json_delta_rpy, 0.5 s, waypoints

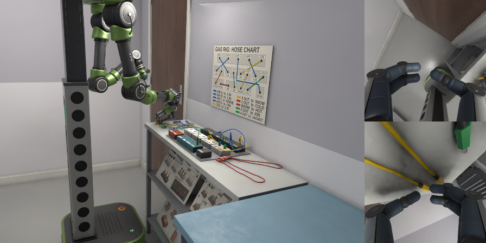R 416 121 867, -45 44 -78, -87 -40 27, 16, tips 0 -17 129, 12 16 131, -12 16 130. L 356 337 1060, 10 33 -94, 49 -84 -24, 17, tips 0 17 129, 12 -16 131, -12 -16 131. Base. Camera -228 -1627 1334, 41 88 -24, 91 -41 3

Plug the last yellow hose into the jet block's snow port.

{"right": {"position": {"x": 4.3, "y": 4.6, "z": -10.0}, "rotation": {"roll": 0.0, "pitch": -0.1, "yaw": 0.1}, "thumb": {"thumb_x": 0.0, "thumb_y": -0.5, "thumb_z": -0.1}, "index": {"index_x": 0.0, "index_y": -0.2, "index_z": -0.7}, "middle": {"middle_x": 0.0, "middle_y": -0.2, "middle_z": -0.3}}, "left": {"position": {"x": 0.5, "y": -0.2, "z": 0.7}, "thumb": {"thumb_x": 0.0, "thumb_y": 0.5, "thumb_z": 0.1}, "index": {"index_x": 0.0, "index_y": -0.5, "index_z": 0.1}, "middle": {"middle_x": 0.0, "middle_y": -0.5, "middle_z": 0.1}}, "base": {"forward": 0.6, "left": -1.0, "turn_left": 0.0}}
